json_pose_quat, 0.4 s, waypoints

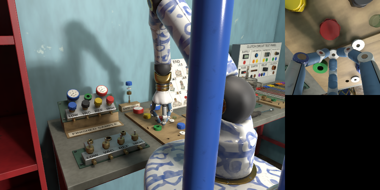R 494 -28 22, 0 -1 -100, -66 -75 1, 17, tips 0 -15 146, 16 9 145, -13 9 147. Base. Camera -306 328 407, 91 -30 -29, -31 -95 -1
{"arm": {"position": [0.494, -0.028, 0.022], "rotation": [0.004, 0.935, -0.354, 0.000], "gripper": 0.017, "thumb": [0.000, -0.015, 0.146], "index": [0.016, 0.009, 0.145], "middle": [-0.013, 0.009, 0.147]}, "base": [0.000, 0.000, 0.000]}

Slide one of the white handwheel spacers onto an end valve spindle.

{"arm": {"position": [0.493, -0.027, 0.031], "rotation": [0.005, 0.935, -0.353, -0.001], "gripper": 0.000, "thumb": [0.000, -0.010, 0.144], "index": [0.010, 0.006, 0.143], "middle": [-0.006, 0.003, 0.143]}}
